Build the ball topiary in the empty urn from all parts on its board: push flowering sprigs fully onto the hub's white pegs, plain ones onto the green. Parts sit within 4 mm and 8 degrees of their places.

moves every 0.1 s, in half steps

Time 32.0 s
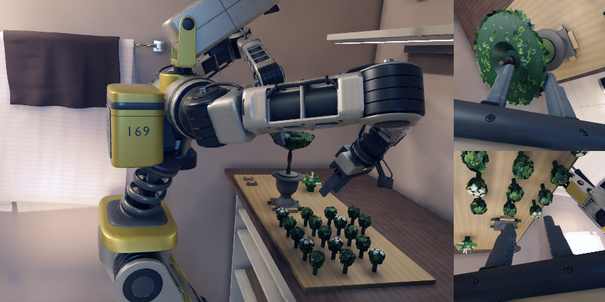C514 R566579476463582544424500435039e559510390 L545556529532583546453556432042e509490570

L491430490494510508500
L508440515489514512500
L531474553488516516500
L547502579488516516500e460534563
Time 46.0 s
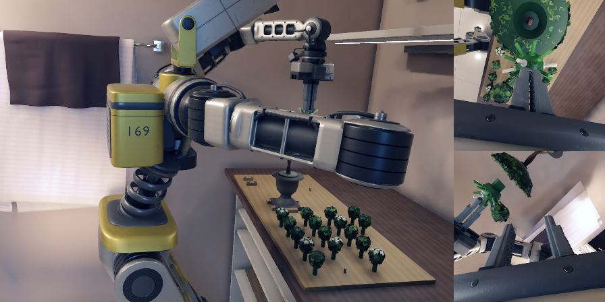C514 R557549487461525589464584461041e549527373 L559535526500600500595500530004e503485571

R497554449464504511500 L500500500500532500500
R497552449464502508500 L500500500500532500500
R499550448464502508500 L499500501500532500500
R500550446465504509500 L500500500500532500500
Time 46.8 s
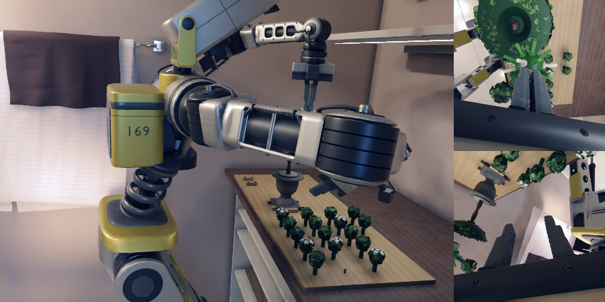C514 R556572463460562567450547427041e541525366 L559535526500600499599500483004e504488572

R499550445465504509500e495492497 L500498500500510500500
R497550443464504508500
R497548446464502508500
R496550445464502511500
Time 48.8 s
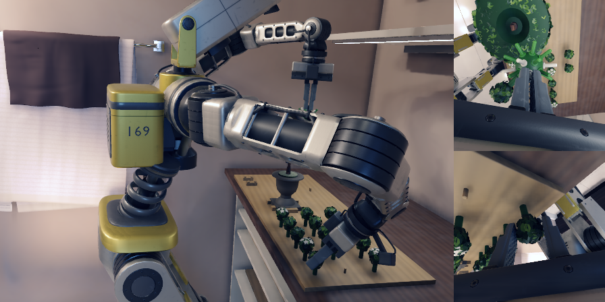C514 R553607441453582532443500418034e545528369 L559535526500600499598500479004e504488572

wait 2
R501500501
R504500504
R504496507
R504486507
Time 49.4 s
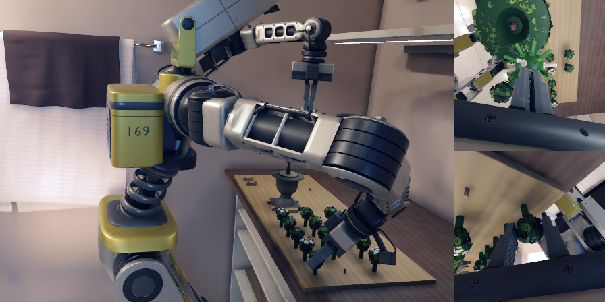C514 R553607441452582532443499418035e546528369 L559535526500600500598500479004e504488572

R503464506 L500500500
R501438504504500499500
R501422516511498498500
R501420531520498495500
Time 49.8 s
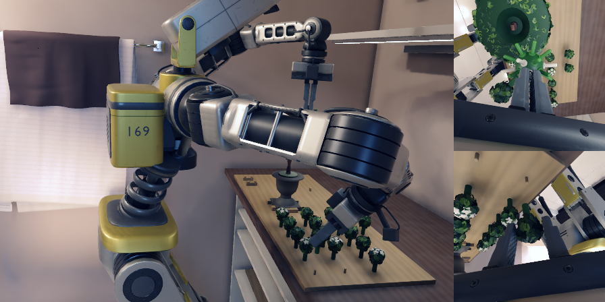C514 R554593444454581537444505417034e543526367 L559535526500600499598500479004e504488572

R501430543529498493500
R499444550533496492500
R500452554535496491500
R500454554535496491500
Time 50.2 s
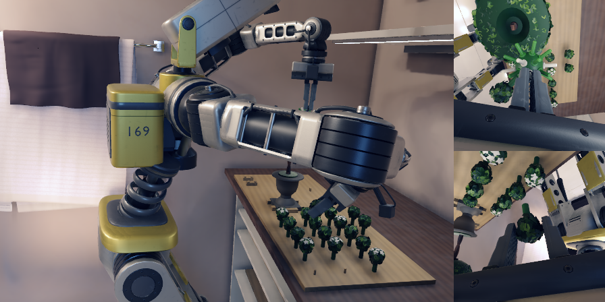C514 R554580455458573554447529420034e540525365 L559535526500600499598500479004e504488572

R500454551536496492500
R500454551536496492500
R500452551533496492500
R500452551533496492500
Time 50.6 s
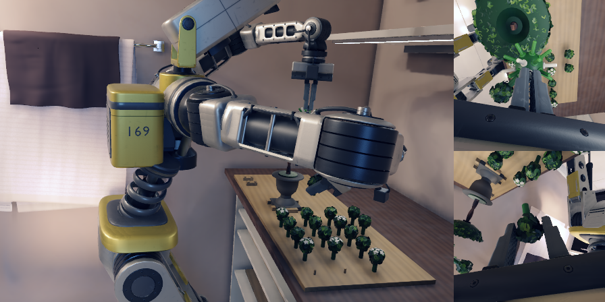C514 R554570466460559570452552429034e541526365 L559535526500600500598500479004e505488572

R499452550536496492500
R499452550536498492500
R499452550535498491500
R499450550535496491500
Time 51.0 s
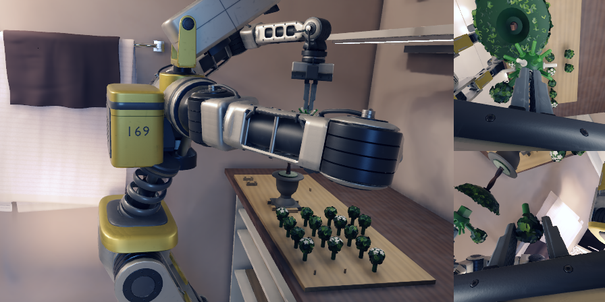C514 R553559477461541582458572444034e543527367 L559535526500600500598500479004e504488572

R500450548535496491500
R500450548536496492500
R499450547536496492500
R499450547533498492500
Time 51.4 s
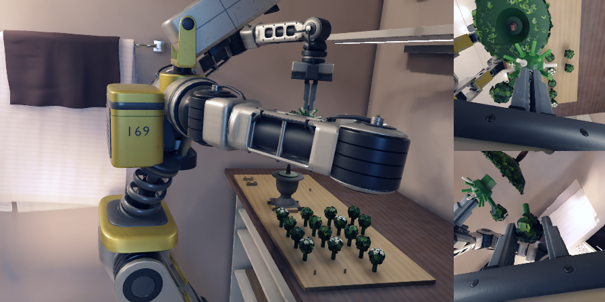C514 R553548488460521589465587464034e548529371 L559535526500600500598500479004e504488572

R499450550533498492500e528510531
R500450557533496492500
R504460564526498493500
R508476568513500496500
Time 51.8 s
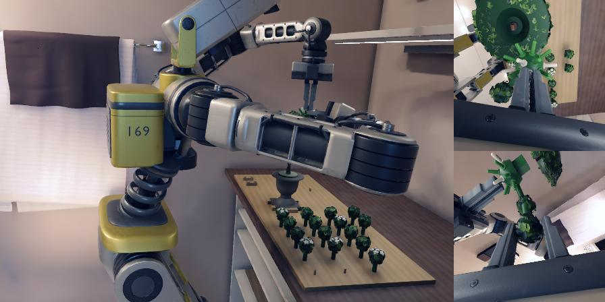C514 R553539501459505591470594482034e555532380 L559535526500600500598500479004e504488572

R508488554504500499500
R504496526
hold
hold
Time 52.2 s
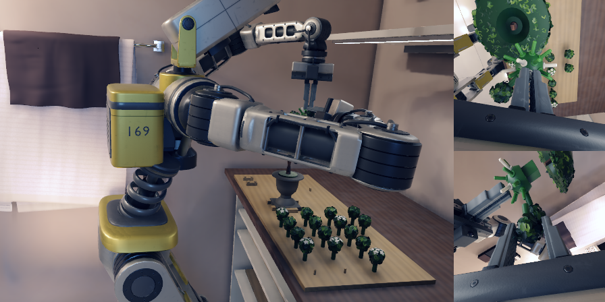C514 R554538506459504591471594483034e559533386 L559535526500600500598500479004e505488572

hold
R503502503500500500496
R503502506499500501509
R501502507
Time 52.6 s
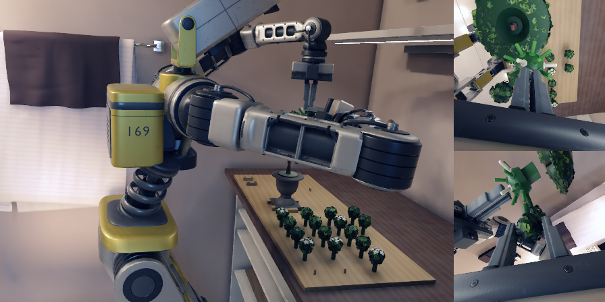C514 R555538507459504591470594482034e559533387 L559535526500600499598500479004e504488572

R501502510
R502502511
R502504511
R502502509
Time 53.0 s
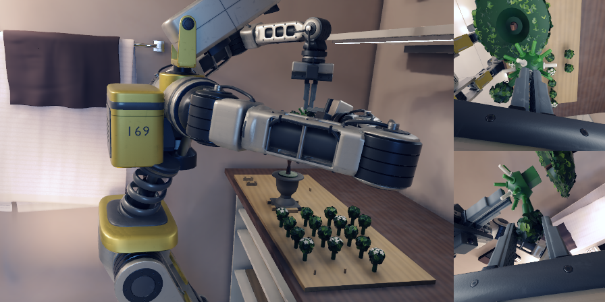C514 R555538509459504591470594482034e560533389 L559535526500600499598500479004e504488572

hold
R500500500
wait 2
R501502507
R502504514
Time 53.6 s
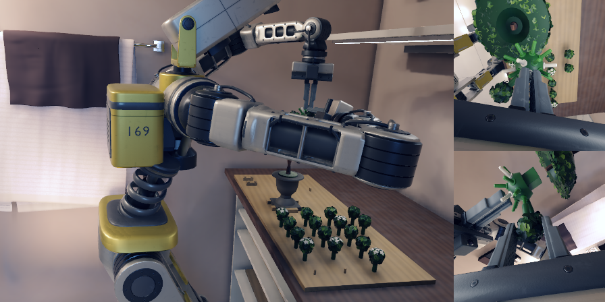C514 R555539510459504591470594482034e561533390 L559535526500600500598500479004e505488572

R503504516
R504502513
R501500507
R500500503
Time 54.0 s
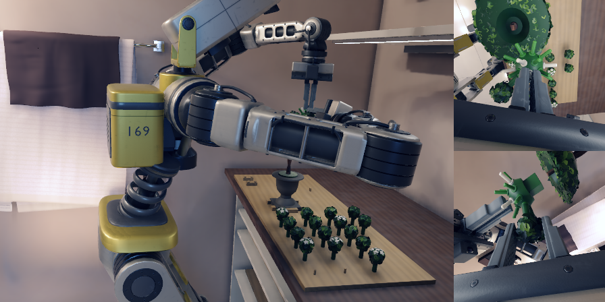C514 R556539513459504591470594482034e562534392 L559535526500600500598500479004e504488572

hold
hold
R500500500500500500510
R500500500500500500507
hold
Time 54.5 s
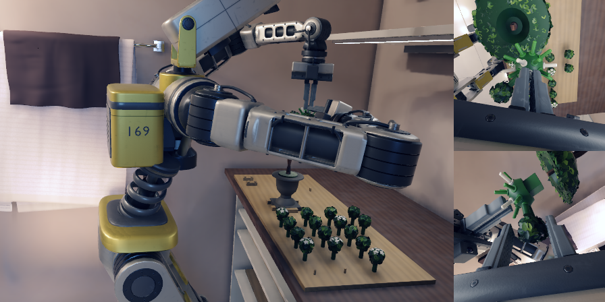C514 R556539513459504591470594482042e562534392 L559535526500600500598500479004e504488572

hold
R501498483
R505496452
R512502427496502501500
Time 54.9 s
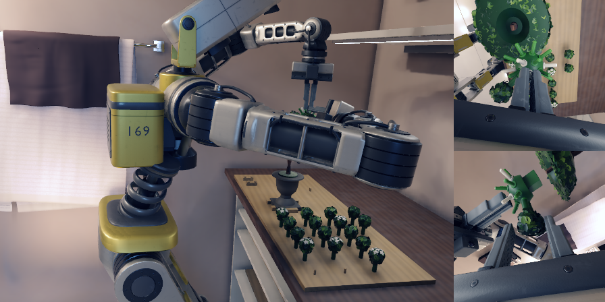C514 R556539508459504591470594482041e560534388 L559535526500600499598500479004e504488572

R520516420486504505500
R526532431475506509500 L500500500500504500500
R529544452470508511500 L500500500500510500500
R529550466467510514500 L500500500500518500500
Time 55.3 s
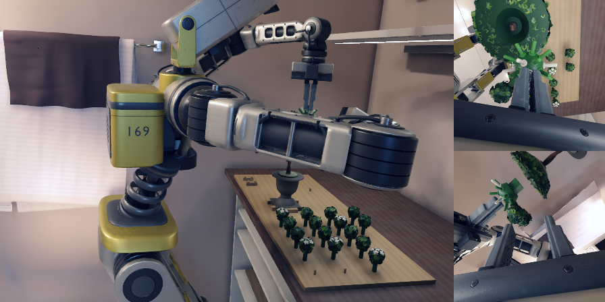C514 R562545493463517591464588469041e553529377 L559535526500600499597500475004e505489572

R530552470467510514500 L500500500500526500500
R530552470467510514500 L500500500500532500500
R529552469467508514500 L500500500500532500500
R529552466467508514500 L500500500500532500500
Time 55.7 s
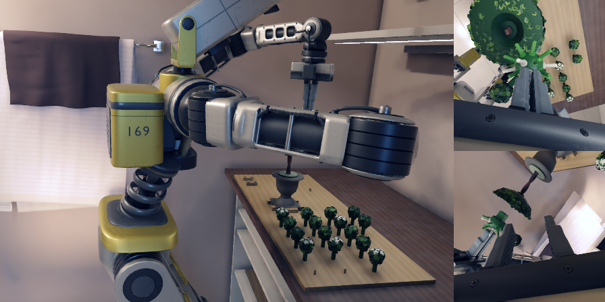C514 R568557487467536587452573452041e552526376 L559535526500600499589500454004e505490573

R527550467465510512500e504476507 L500500500500532500500
R527550467465510512500 L500500500500532500500
R529550466467510514500 L500500500500532500500
R529552466467510514500 L500500500500530500500
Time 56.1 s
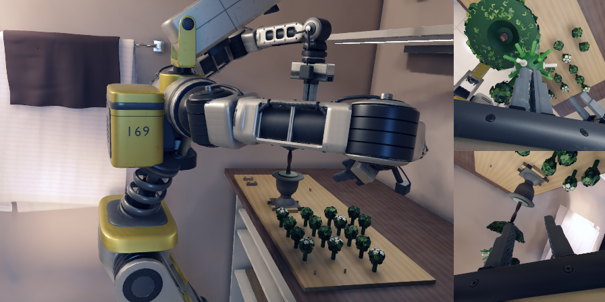C514 R574568479468554578441554439041e553522378 L559535526500600500575500434004e506492573

R526550466465510512500 L500500500500522500500
R526548466465510512500 L500500500500514500500
R527550465467510514500
R527550465467508514500
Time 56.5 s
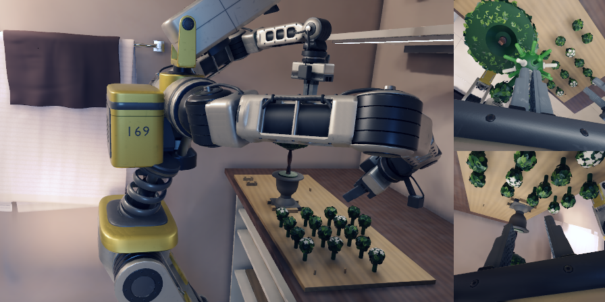C514 R580579472468569565432530433041e556519382 L559535526500600500567500425004e507492574

R526548466468508512500
R526552466468510512500
R523562466465510512500
R517572477474508510500e520524531
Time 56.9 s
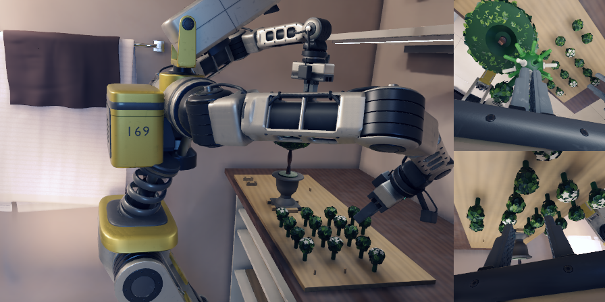C514 R586591464464580548425506434041e560519389 L559535526500600500567500426004e507492573

R506580492486504505500e517538525
R496574498e510530518
R493552498e505520509
R495528497
